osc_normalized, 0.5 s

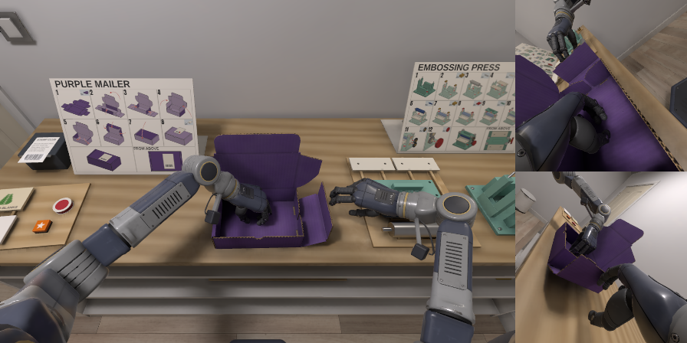R 474 -231 77, 37 36 -86, 30 83 48, 50, tips 15 15 124, 24 79 125, 6 79 126, -10 40 66, -21 39 60. L 466 13 17, 0 0 -100, -4 100 0, 18, tips 16 -31 123, 23 -64 125, 6 -64 125, -10 -41 65, -22 -40 58. Base. Head 0 50. Camera 107 0 658, 64 0 -76, 0 -100 0

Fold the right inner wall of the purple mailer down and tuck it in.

[-0.010, 0.180, -0.092, -0.002, -0.306, 0.329, -0.04, 0.000, 0.000, 0.000, 0.000, 0.000, 0.000, 0.000, 0.000, 0.000, 0.000, 0.000, 0.000, 0.000, 0.000, 0.000, 0.000, 0.000, 0.000, 0.000, 0.000, 0.000, 0.50, 0.000, 0.000, 0.000, 0.000, 0.000, 0.000, 0.000, 0.000, 0.000, 0.000, 0.000, 0.000, 0.000, 0.000, 0.000, 0.000, 0.000, 0.000, 0.000, 0.000]
